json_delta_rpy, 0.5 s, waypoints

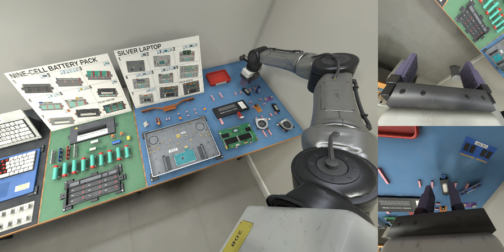R 375 -739 64, 1 0 -100, -27 -96 -1, 32. L 511 403 416, 0 0 -100, 0 -100 0, 94. Base. Head -48 62. Camera 203 -48 694, 31 -35 -88, -74 -67 0

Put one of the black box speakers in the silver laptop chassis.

{"right": {"position": {"x": 0.6, "y": -8.7, "z": -17.0}, "rotation": {"roll": -0.2, "pitch": 0.3, "yaw": -1.2}}, "left": {"position": {"x": -0.1, "y": 0.3, "z": 0.3}}, "head": {"pan": 0.1, "tilt": 0.0}}
